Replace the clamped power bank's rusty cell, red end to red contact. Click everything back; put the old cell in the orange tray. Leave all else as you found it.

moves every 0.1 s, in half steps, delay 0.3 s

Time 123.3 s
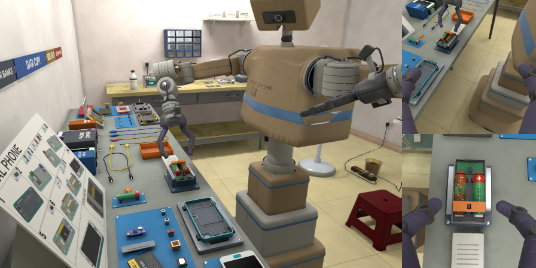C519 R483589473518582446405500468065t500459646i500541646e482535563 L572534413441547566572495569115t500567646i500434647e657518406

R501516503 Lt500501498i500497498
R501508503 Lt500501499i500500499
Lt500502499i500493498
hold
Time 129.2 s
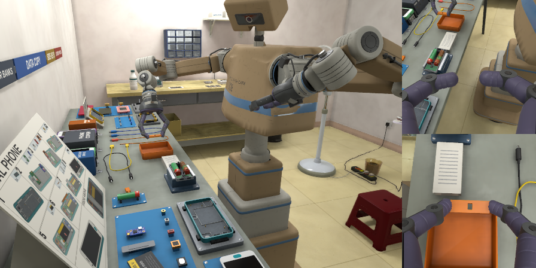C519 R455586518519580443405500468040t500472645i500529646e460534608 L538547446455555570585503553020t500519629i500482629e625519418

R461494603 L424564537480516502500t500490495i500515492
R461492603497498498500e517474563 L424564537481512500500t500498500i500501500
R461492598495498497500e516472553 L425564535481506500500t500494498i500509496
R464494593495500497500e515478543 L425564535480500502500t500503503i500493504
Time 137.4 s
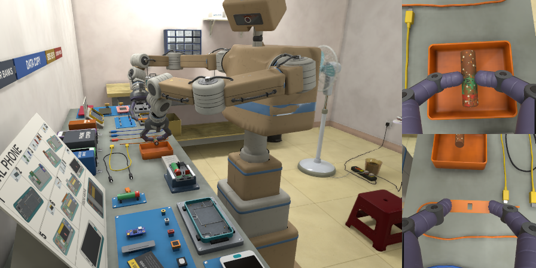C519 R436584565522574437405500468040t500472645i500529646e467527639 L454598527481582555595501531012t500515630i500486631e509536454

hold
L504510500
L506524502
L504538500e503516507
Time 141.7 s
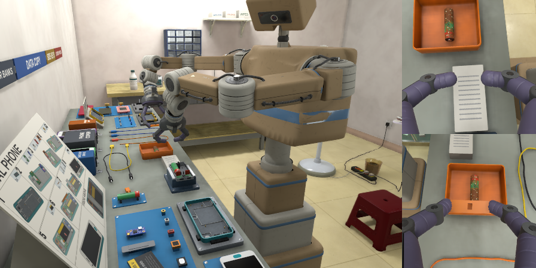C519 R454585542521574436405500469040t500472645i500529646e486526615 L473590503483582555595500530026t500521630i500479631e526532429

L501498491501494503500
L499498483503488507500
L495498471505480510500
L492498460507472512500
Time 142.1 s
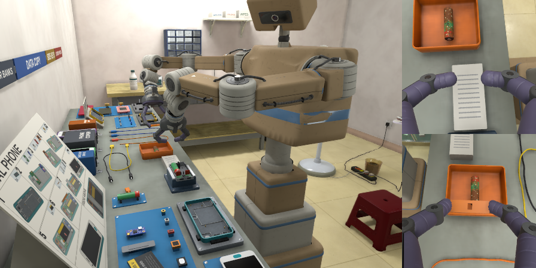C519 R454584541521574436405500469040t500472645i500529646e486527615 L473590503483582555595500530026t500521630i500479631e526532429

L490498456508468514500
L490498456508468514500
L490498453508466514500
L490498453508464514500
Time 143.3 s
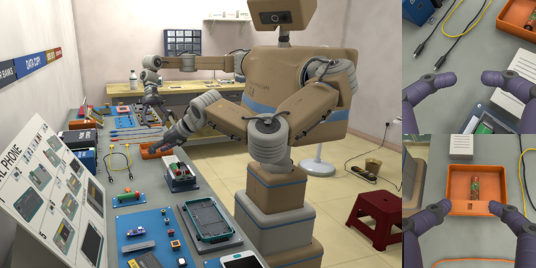C519 R454584541521574436405500469040t500472645i500529646e486527615 L463590477434566535556512582026t500521630i500479631e543553408

L482496446499462494500e497542553
L481496448498464492500e489532562
L482496450496464488500e479518567
L482494450494464484500e469502571
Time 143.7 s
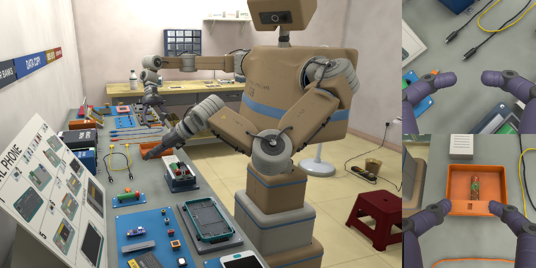C519 R454584541521574436405500469040t500472645i500529646e486527615 L459590465426565516531512594026t500521630i500479631e546564414

L483494452495466482500e466488561
L482496453496468481500e467478545
L482500450496466481500e468470527
L483504452495466485500e474466507
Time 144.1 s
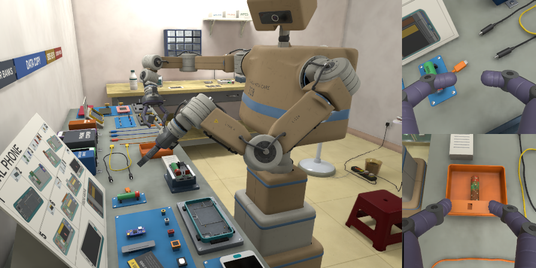C519 R454584541521574436405500469040t500472645i500529646e486526615 L455590454430571496507513599026t500521630i500479631e542569428

L483514452495466490500e482470491
L484522454495470492500e488476485
L488520466497478498500e494484487
L495516478497486501500
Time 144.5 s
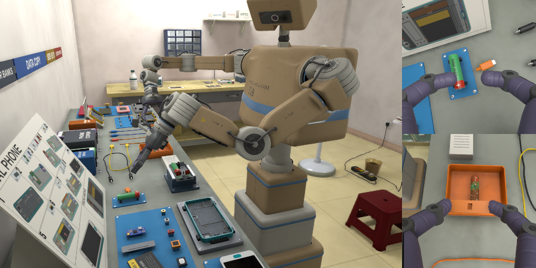C519 R454584541521574436405500469040t500472645i500529646e486527615 L451592443443580479485515598026t500521630i500479631e537564434

L499506490499494502500
hold
hold
hold
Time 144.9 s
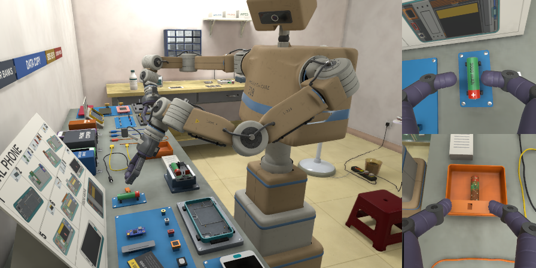C519 R454584541521574436405500469040t500472645i500529646e486526615 L448597435451581468469519593026t500521630i500479631e535561432

L503506499
L503518499
L503528499e507510497
L503532499e508514498
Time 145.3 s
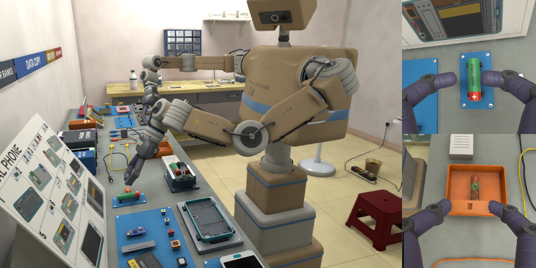C519 R454584541521574436405500469040t500472645i500529646e486526615 L448597435451581467469519593026t500521630i500479631e535561432

L503528499e506510499
L503520499e503504499
L504510500
hold
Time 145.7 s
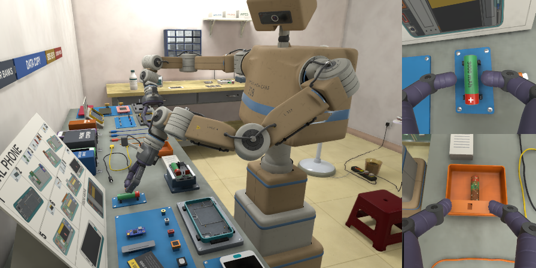C519 R454584541521574436405500469040t500472645i500529646e486527615 L447604435451581467469519593026t500521630i500479631e537563431

hold
Rt500539481i500443461
Lt500495500i500505500
L504500498
L504502498i500505500
Lt500497500i500505500
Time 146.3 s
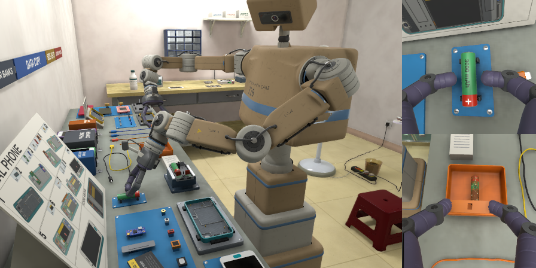C519 R454584541521574436405500469040t500472645i500529646e486527615 L448606435451581467469519593026t500521630i500479631e538565431

Li500505500
Lt500498500i500505500
Lt500497500i500505500
Lt500501500i500501500
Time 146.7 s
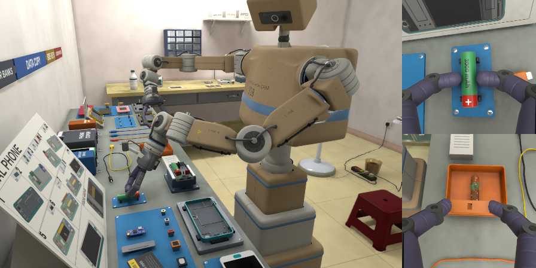C519 R454584541521574436405500469040t500472645i500529646e486527615 L448607435451581467469519593016t500516630i500484631e538565431

Lt500497498i500507496
Lt500493495i500512492
Lt500491494i500516490
L503496499
L503484499t500489494i500517490e500502507
L503468499e501504510
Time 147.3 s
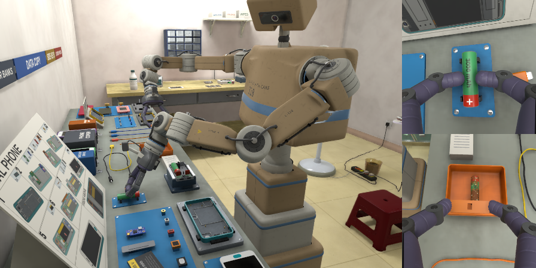C519 R454584541521574436405500469040t500472645i500529646e486527615 L448607435451581467469519593011t500515630i500487631e538565431

L505446503502504501500
L506430506501512503500
L505438510501522506500
L505458515500532507500
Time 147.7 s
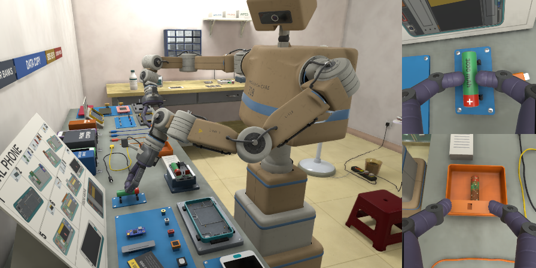C519 R454584541521574436405500469040t500472645i500529646e486526615 L448603435451581468469518593011t500515630i500487631e538566432

L504474517501536510500
L504482517501536510500
L505488515501536510500
L505490515502536508500e507510500
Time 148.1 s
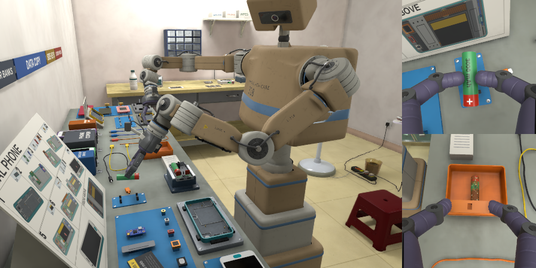C519 R454584541521574436405500469040t500472645i500529646e486526615 L448592438443579478486517598011t500515630i500487631e540568433

L506490516502538508500e504504500
L508490517502538508500
L510490518502538508500
L512490519500538507500
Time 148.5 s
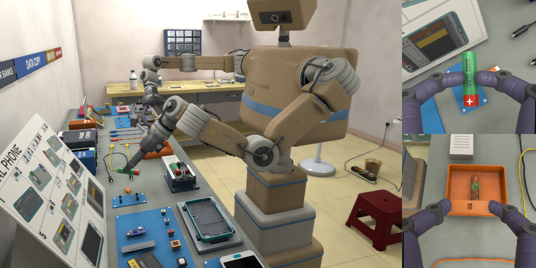C519 R454584541521574436405500469040t500472645i500529646e486526615 L448590443433574498514516598011t500515630i500487631e543572434

L518490521501536506500
L522486521500536507500e492486476
L530486524500538507500e501472420
L539490525501538503500e510466402
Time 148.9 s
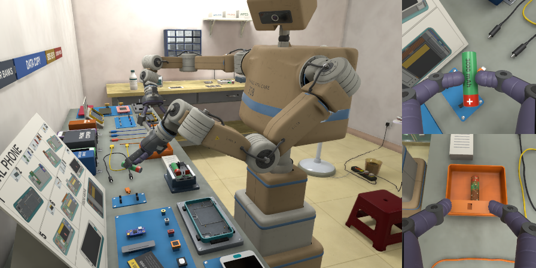C519 R454584541521574436405500469040t500472645i500529646e486526615 L450588447431570517539517590011t500515630i500487631e543572436

L552496526500538500500e515466413
L561494531500538500500e518468424
L572494536499540497500e520468427
L580494539498540496500e518468438
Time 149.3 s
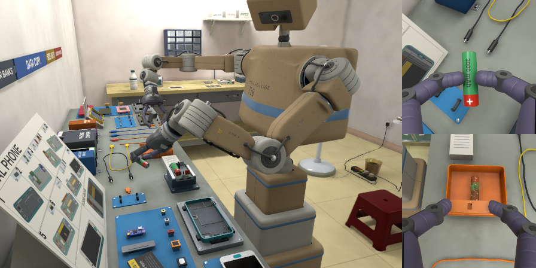C519 R454584541521574436405500469040t500472645i500529646e486526615 L456586453434568532558519579011t500515630i500487631e544569424

L587498539498538496500e520470446
L589500540498538496500e520470454
L579512536498538496500e517474461
L564522529498534496500e514478471
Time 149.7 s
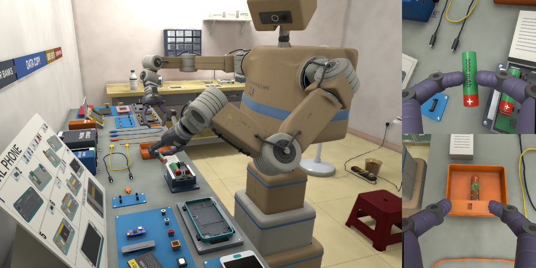C519 R454584541521574436405500469040t500472645i500529646e486527615 L471586461446570547578520559011t500515630i500487631e548563410

L542526520498524496500e509486482
L522520509499514497500e504492490
L511510505501508498500
hold
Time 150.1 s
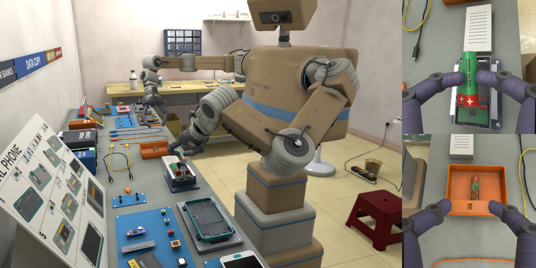C519 R454584541521574436405500469040t500472645i500529646e486527615 L486589468461572557590519538011t500515630i500487631e553559401

hold
L503498499
L503500499
L501508498
L500514500e501498498
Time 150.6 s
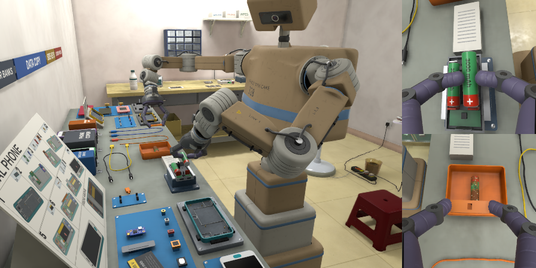C519 R454584541521574436405500469040t500472645i500529646e486527615 L488591469464572559592519533011t500515630i500487631e553558400

L501516498e502492494
L503512495497500501500e502492494
L504508493e502492494
L505502496496500500500e492486497
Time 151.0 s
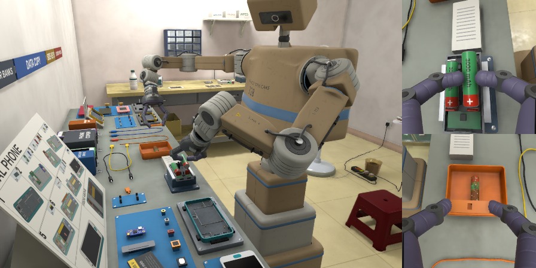C519 R454584541521574436405500469040t500472645i500529646e486527615 L488594469464573559592518533011t500515630i500487631e554558400

L503500499489500495500e480476502
L502502501484500495500e468464506
L501504503486500496500
L502504501490500496500e482480505
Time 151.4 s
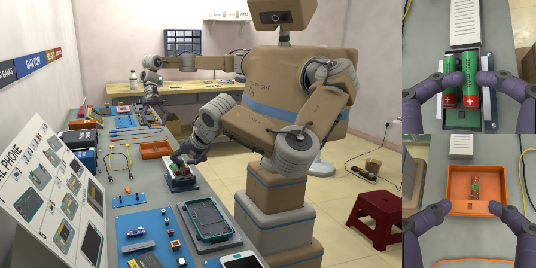C519 R454584541521574436405500469040t500472645i500529646e486527615 L488596468465575557593519533011t500515630i500487631e554556398

hold
hold
hold
L503504499t500485490i500523484
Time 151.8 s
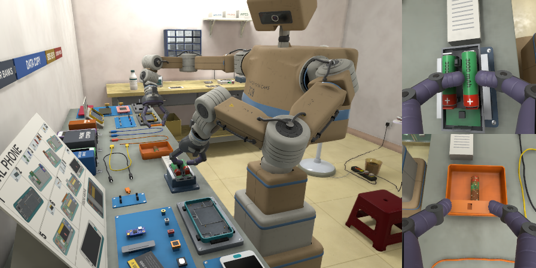C519 R454584541521574436405500469040t500472645i500529646e486526615 L488597469467580550593518531011t500515630i500487631e549550399

L503508499t500483488i500526481
L503510499t500482487i500527480
L503514499
L503518499
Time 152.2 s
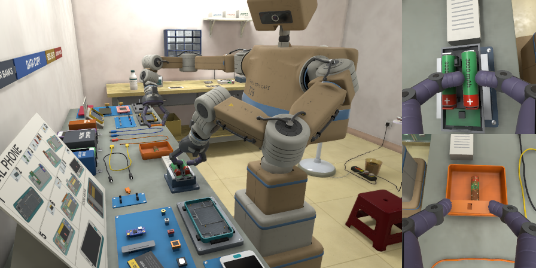C519 R454584541521574436405500469040t500472645i500529646e486527615 L488598469467580550593518531011t500515630i500487631e549550399

L503520499
L503520499
L503518499
hold
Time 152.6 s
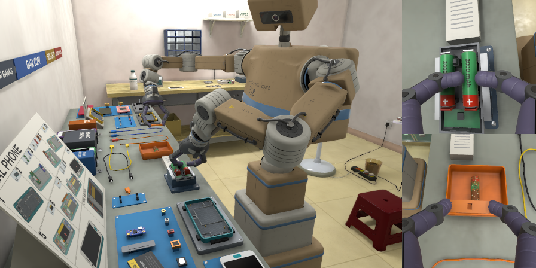C519 R454584541521574436405500469040t500472645i500529646e486527615 L488599469467580550593519531011t500515630i500487631e550551399

hold
R506498487 L503508499t500490495i500516492
R512496474502500501500 L504500498t500500501i500501500
R523496453 L504498498t500502500i500498500
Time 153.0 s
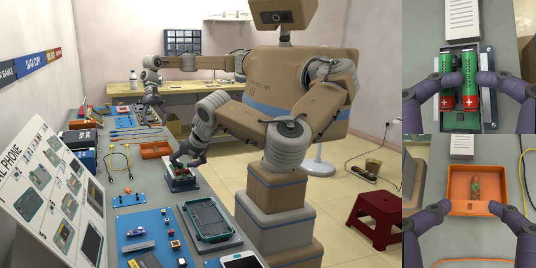C519 R454584541521574436405500469040t500472645i500529646e486526615 L488599469467580550593519531011t500515629i500487631e550552399

R533496433503500502500 Lt500504500i500496500
R539496420503500502500 L504494500t500508500i500491500
R544496409503500502500 L504482500t500505500i500493500
R543498406506500502500 L504456498e490460489
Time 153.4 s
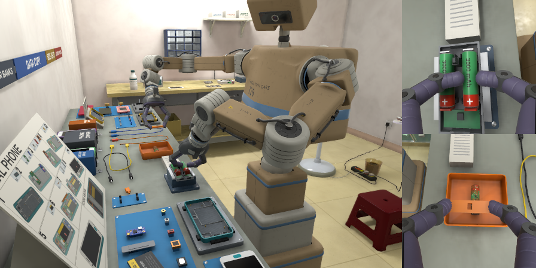C519 R458585532520575438405500469040t500472645i500529646e485528612 L488600468468581550593518531014t500517630i500486631e550551399

R542498404 L506434487e491438480
R542496404503500502500 L516442456505500496500e520442461
R543498406505500503500 L528462423510500492500e549460448
R543498406505500503500 L533478403513502491500
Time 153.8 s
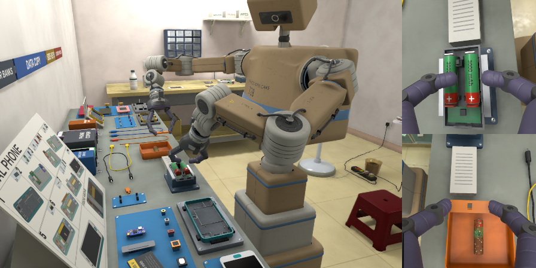C519 R465585515520578440405500469040t500472645i500529646e482530604 L488594468467580550593519531026t500522630i500479631e549548398

R542498408503500502500 L536486399513502491500
R543500406503498502500e499490409 L536490399511500490500e559478464
R541504410503500502500 L533490403511500490500e550468470
R536514421503500502500 L532490409510502492500e536468478
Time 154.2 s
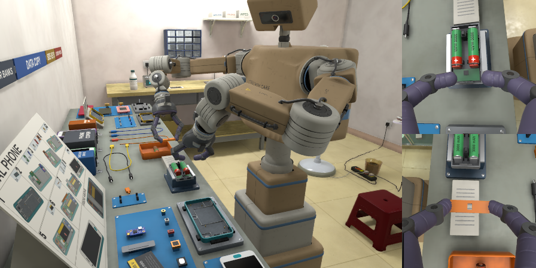C519 R473585495519580443405500469040t500472645i500529646e479530588 L493586452471578555594512532026t500522630i500479631e557539388

R532526435503500502500 L530492419510502492500e526470486
R520524458 L521494445506500494500e513476491
R512518477 L511494467503500495500e503480499
R506508494 L506496487
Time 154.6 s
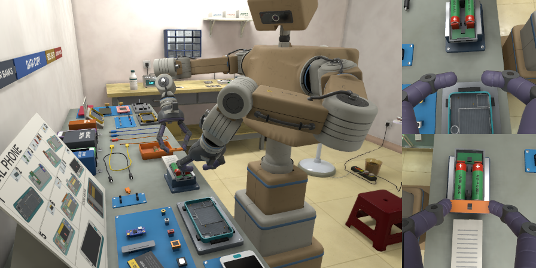C519 R482588475518582446405500468040t500472645i500529646e480529566 L501585429477575562595502532026t500522630i500479631e571532381

L503496499
hold
hold
hold
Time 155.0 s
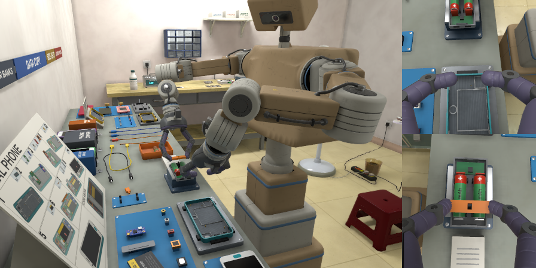C519 R483591471518582446405500468040t500472645i500529646e481531562 L502584424479574564595500532026t500522630i500479631e572529380

R501498503
L501498506
L500498507
hold
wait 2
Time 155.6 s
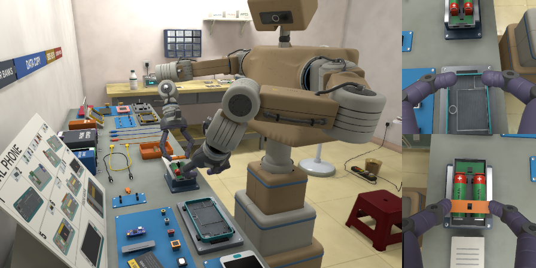C519 R483591471518582446405500468040t500472645i500529646e481531562 L502584424479574564595500532026t500522630i500479631e572529380

R501506506502500501500
R502514508t500539482i500443460
R503518507
R502518504
R501510503
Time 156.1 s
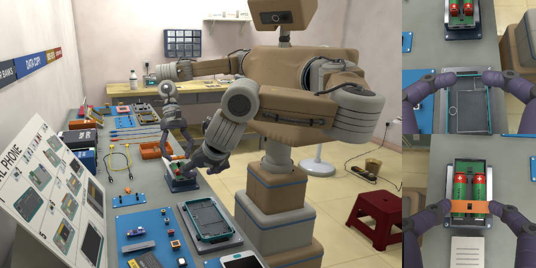C519 R483592472518583447405500468040t500472645i500529646e481531562 L502584425479574564595500532026t500522630i500479631e572529380

hold
hold
Rt500522493i500466486
Rt500500499i500499500
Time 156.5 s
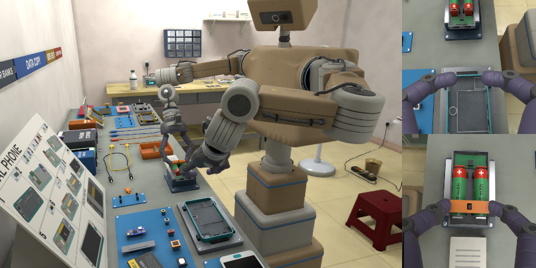C519 R483595472518583447405500468040t500472645i500528645e481533562 L502584425479574564595500532026t500522630i500479631e572529380

Rt500498500i500502500
Rt500496500i500503500
Rt500495500i500504500
Rt500494501i500505501
Rt500496501
Ri500502501
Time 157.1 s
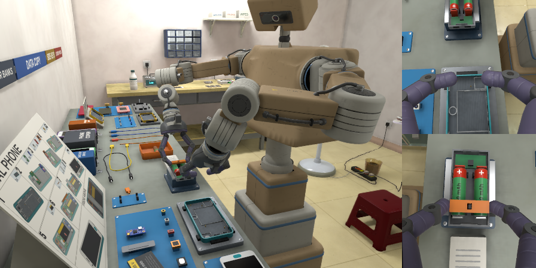C519 R483595472518583447405500468046t500469645i500532646e481533562 L502584425479574564595500532026t500522630i500479631e572529380

R502488504
R502472504
R502470504
R502482501
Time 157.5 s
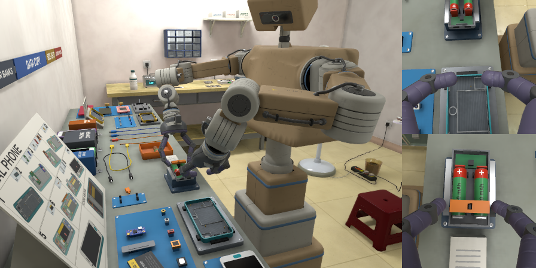C519 R483596472518583447405500468056t500463646i500536647e481533562 L502584425479574564595500532026t500522630i500479631e572529380

R502492501
hold
hold
hold
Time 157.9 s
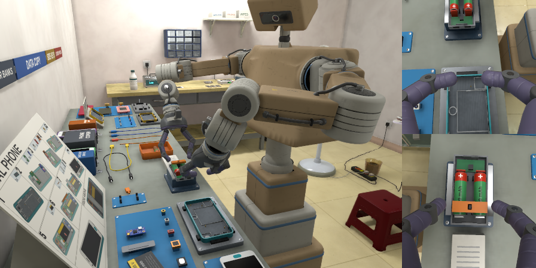C519 R483591472518583447405500468056t500463646i500536647e481531562 L502584425479574564595500532026t500522630i500479631e572529380

R502498504
R501498506
hold
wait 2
Rt500512500i500488500
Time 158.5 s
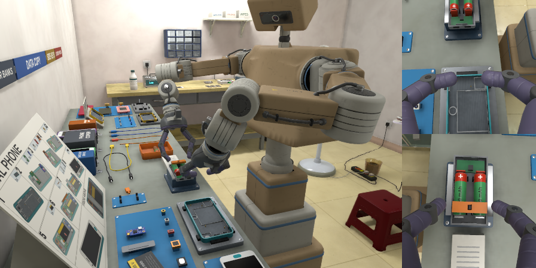C519 R483591472518583447405500468056t500463646i500536647e481531563 L502584425479574564595500532026t500522630i500479631e572529380

hold
Rt500508500i500492500
Rt500512497i500483495
Rt500502499i500497499
Rt500514496i500479493
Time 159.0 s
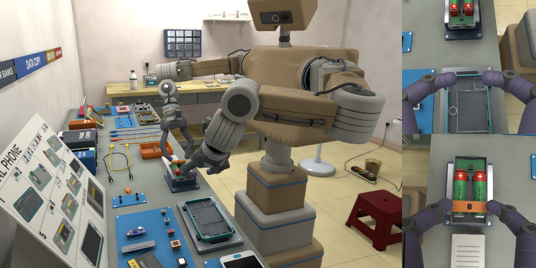C519 R483591472518583447405500468035t500474646i500526647e481531563 L502584425479574564595500532026t500522630i500479631e572529380

R500500504t500497501i500504502
R498506506498498499500
R497510508497498498500
R498514506t500497501
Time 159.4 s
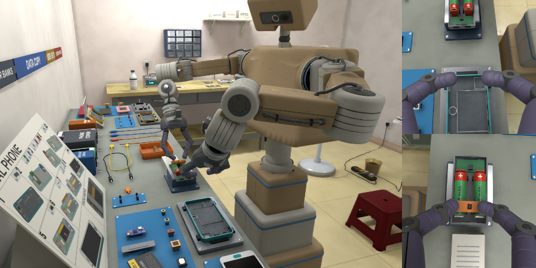C519 R483591472518583447405500468015t500483644i500514644e481531563 L502584425479574564595500532026t500522630i500479631e572529380

R501518506i500505501
R502524508t500497501i500506502
R500526507t500497502i500507503
R500526507i500508504
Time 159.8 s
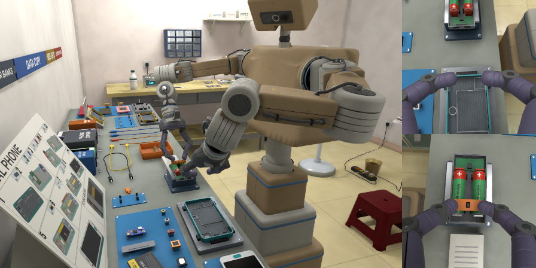C519 R482592473519581445406500467023t500478645i500518645e481533564 L502584425479574563595500532026t500522630i500479631e572529380

R502528508t500497502i500509504
Ri500510504
Rt500496502i500511504
Ri500512505
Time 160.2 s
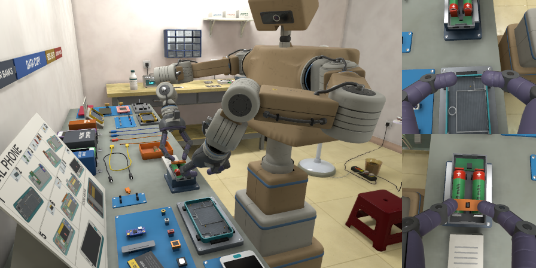C519 R482592473519581444406500467023t500478645i500518644e481533564 L502584425479574564595500532026t500522630i500479631e571529380

Ri500513505
R502524508t500482502i500528504
R502518508t500466500i500544501
R501510510t500459498i500552498
R496500514t500479498i500553496
R496486517t500500499i500518497
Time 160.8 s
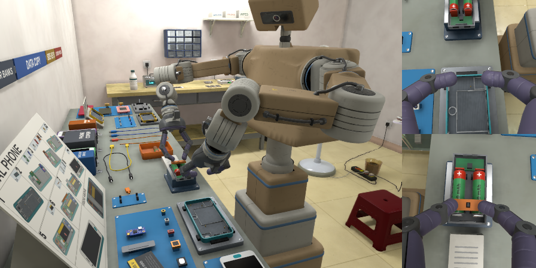C519 R482593473519581445406500467032t500473646i500521645e481533564 L502584425479574564595500532026t500522630i500479631e571529380

R495478530t500509501i500490501
R492480542i500480503
R486488552i500484502
R483496556
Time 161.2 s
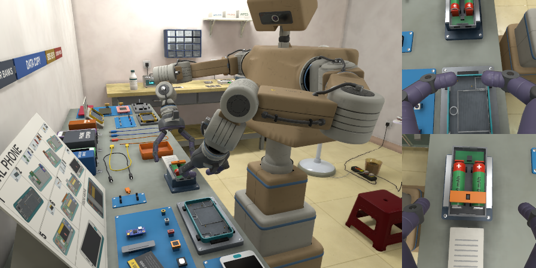C519 R481592476519582446406500467105t500446645i500567644e481533566 L502584425479574564595500532026t500522630i500479631e572529380

R482500558e496496547
R485506554
R487514546
R490520539
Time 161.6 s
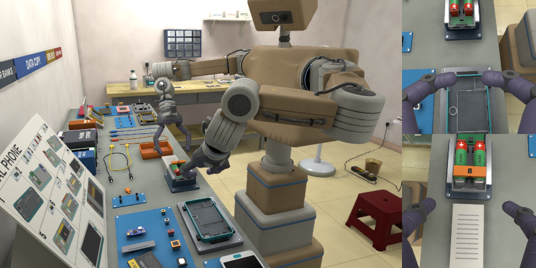C519 R477591488519582446405500467081t500451646i500549646e479532578 L502584425479574564595500532026t500522630i500479631e572529380

R493518529502502501500
R497516519
R497514512500500500500
R500510507
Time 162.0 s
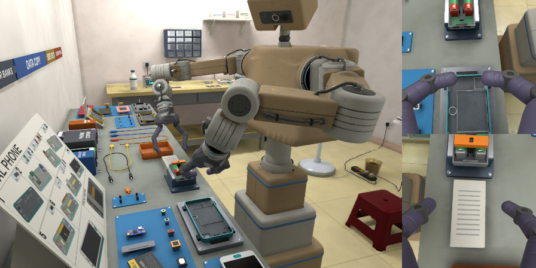C519 R475594495519582446405500467081t500451646i500549646e479533584 L502584425479574564595500532026t500522630i500479631e572529380

hold
hold
hold
R502508501t500503500i500494500
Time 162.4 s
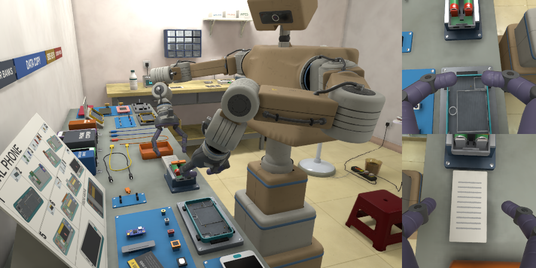C519 R474597497518582446405500468081t500451646i500549646e479535586 L502584425479574564595500532026t500522630i500479631e572529380

R501520498
R502534497t500503500
R502538497t500502500i500495500
R503536499t500502500i500495500
R502526501t500503500i500495500
